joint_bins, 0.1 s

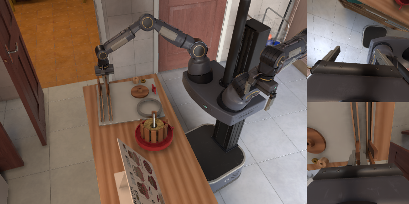R joints 25 51 5 60 -25 64 -81, 574 -436 110, 0 0 -100, 94 -35 0, 10. L joints -4 -33 -10 110 -25 100 -9, 180 359 405, 0 0 -100, 0 -100 0, 110. Torso joints 531. Base. Camera 1014 874 1233, -37 -62 -69, -85 52 0

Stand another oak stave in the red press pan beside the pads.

127 123 128 128 129 133 128 0 128 128 128 128 128 128 128 255 128 128 128 128
